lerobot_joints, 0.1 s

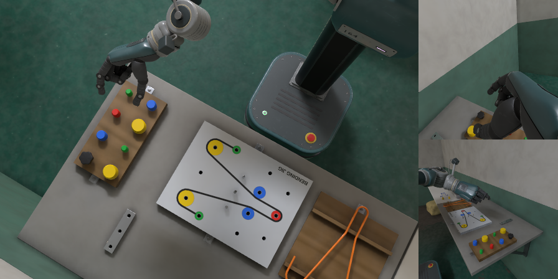R joints 22 103 -22 134 35 -70 148, 494 -398 318, 76 11 -64, 22 -97 10, 41, tips 15 8 124, 15 84 125, 6 43 74, -10 40 66, -21 39 60. Torso joints 692. Base. Camera 622 -97 1184, -16 -9 -98, -50 87 0
{"j1.pos": 22.0, "j2.pos": 103.5, "j3.pos": -22.4, "j4.pos": 133.7, "j5.pos": 34.7, "j6.pos": -69.8, "j7.pos": 148.2, "grip.pos": 43, "thumb_x.pos": 15.3, "thumb_y.pos": 7.6, "thumb_z.pos": 124.3, "index_x.pos": 15.5, "index_y.pos": 84.4, "index_z.pos": 125.2, "middle_x.pos": 6.2, "middle_y.pos": 43.4, "middle_z.pos": 74.4, "ring_x.pos": -9.7, "ring_y.pos": 39.9, "ring_z.pos": 66.3, "little_x.pos": -21.5, "little_y.pos": 39.1, "little_z.pos": 59.7, "t1.pos": 692.2, "forward.pos": 0.0, "left.pos": 0.0, "turn_left.pos": 0.0}

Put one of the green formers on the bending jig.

{"j1.pos": 23.6, "j2.pos": 109.4, "j3.pos": -35.4, "j4.pos": 129.1, "j5.pos": 32.9, "j6.pos": -51.9, "j7.pos": 148.6, "grip.pos": 26, "thumb_x.pos": 15.3, "thumb_y.pos": 19.6, "thumb_z.pos": 124.3, "index_x.pos": 15.5, "index_y.pos": 72.1, "index_z.pos": 125.2, "middle_x.pos": 6.2, "middle_y.pos": 43.4, "middle_z.pos": 74.3, "ring_x.pos": -9.8, "ring_y.pos": 40.0, "ring_z.pos": 66.1, "little_x.pos": -21.3, "little_y.pos": 39.1, "little_z.pos": 59.7, "t1.pos": 692.3, "forward.pos": 0.0, "left.pos": -0.1, "turn_left.pos": 0.0}
